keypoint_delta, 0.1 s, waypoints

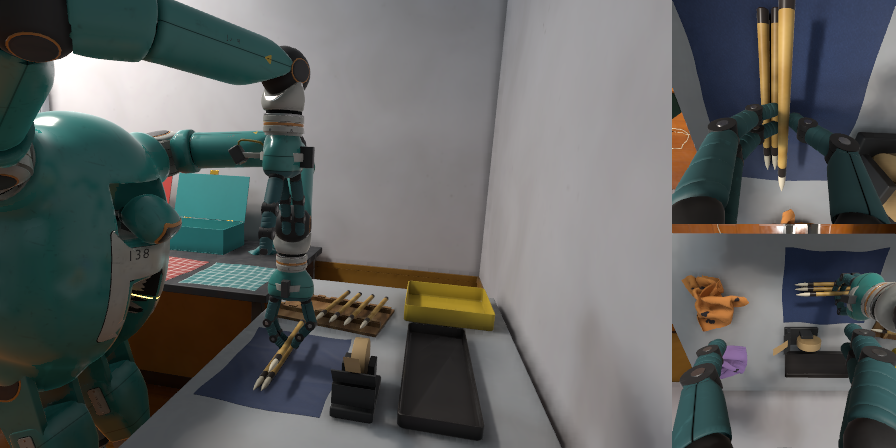R -77 128 645, 0 100 0, 15 0 99, 126, tips 0 -75 146, 12 74 147, -12 74 147. L -75 374 809, 0 100 -1, 98 -1 -20, 6, tips 0 12 145, 12 -12 146, -12 -11 146. Base. Camera 420, 1 17 99, 100 -5 0

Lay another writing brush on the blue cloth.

R501500500 L500516502495500500507500498t500492497i500505498m500507497
